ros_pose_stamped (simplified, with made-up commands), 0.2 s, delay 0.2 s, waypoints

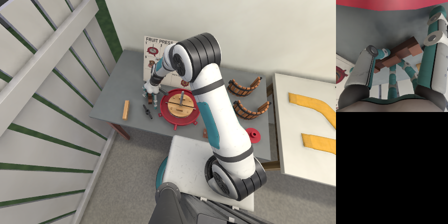R 472 449 29, -5 32 -95, -35 88 31, 21, tips 0 -20 146, 104 -34 137, 10 16 145, -9 15 145, -103 -33 138. Base. Camera 2 204 843, 41 10 -91, 24 -97 0
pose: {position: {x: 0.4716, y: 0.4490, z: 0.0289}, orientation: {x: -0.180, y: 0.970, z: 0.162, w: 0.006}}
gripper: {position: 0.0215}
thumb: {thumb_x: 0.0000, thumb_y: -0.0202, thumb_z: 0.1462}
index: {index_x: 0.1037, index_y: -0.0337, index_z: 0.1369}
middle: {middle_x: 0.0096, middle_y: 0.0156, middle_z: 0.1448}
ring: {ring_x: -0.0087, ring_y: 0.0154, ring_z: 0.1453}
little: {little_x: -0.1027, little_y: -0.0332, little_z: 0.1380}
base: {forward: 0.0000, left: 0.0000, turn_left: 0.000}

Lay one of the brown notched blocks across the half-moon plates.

pose: {position: {x: 0.4716, y: 0.4490, z: 0.0689}, orientation: {x: -0.180, y: 0.971, z: 0.158, w: 0.007}}
gripper: {position: 0.0067}
thumb: {thumb_x: 0.0000, thumb_y: -0.0063, thumb_z: 0.1386}
index: {index_x: 0.0946, index_y: -0.0305, index_z: 0.1425}
middle: {middle_x: 0.0081, middle_y: 0.0065, middle_z: 0.1408}
ring: {ring_x: -0.0078, ring_y: 0.0043, ring_z: 0.1402}
little: {little_x: -0.0948, little_y: -0.0309, little_z: 0.1425}
base: {forward: 0.0002, left: 0.0006, turn_left: 0.000}
